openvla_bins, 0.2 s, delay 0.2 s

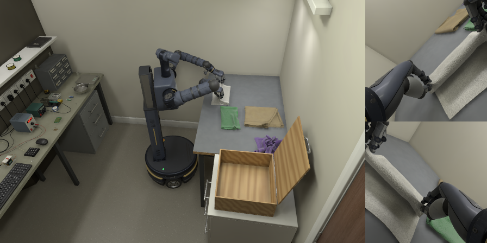R 333 -220 2382, 33 74 59, 94 -31 -14, 0, tips 16 36 124, 22 52 126, 2 48 126, -12 47 121, -27 48 109. L 367 -370 2547, 33 73 59, -87 -1 50, 0, tips 17 -36 124, 22 -51 126, 8 -51 126, -12 -47 122, -27 -49 109. Base. Camera 1517, -7 -74 -67

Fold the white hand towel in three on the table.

114 134 136 123 133 116 0 128 128 128 128 128 128 128 128 128 128 128 128 128 128 128 114 134 136 125 138 117 0 128 128 128 128 128 128 128 128 128 128 128 128 128 128 128 128 128 128
